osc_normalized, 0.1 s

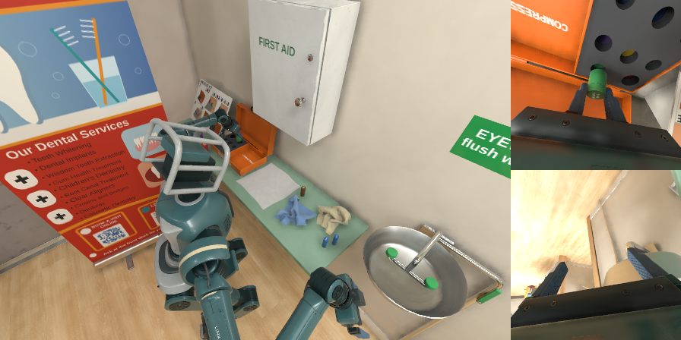R 430 -450 181, 54 -20 -82, 35 94 0, 110. L 328 611 104, 44 26 -86, -50 87 1, 30. Base. Camera 117 -575 935, 18 70 -69, 96 -28 -4

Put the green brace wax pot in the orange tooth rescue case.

[0.000, 0.000, 0.000, 0.000, 0.000, 0.000, -1.00, 0.009, 0.003, -0.021, 0.000, 0.000, 0.000, 0.53, 0.000, 0.000, 0.000]
